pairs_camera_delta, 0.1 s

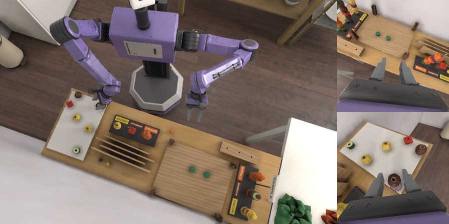R -417 -49 1263, -62 41 67, -38 -90 21, 51. L 125 30 1075, -8 82 57, -99 -12 3, 39. Base. Camera 1303, 0 -23 -97

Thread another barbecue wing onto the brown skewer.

R: position x=+0 y=+3 z=+9 | L: position x=+0 y=+0 z=+0 | base forward=+0 left=+0 turn_left=+0.0
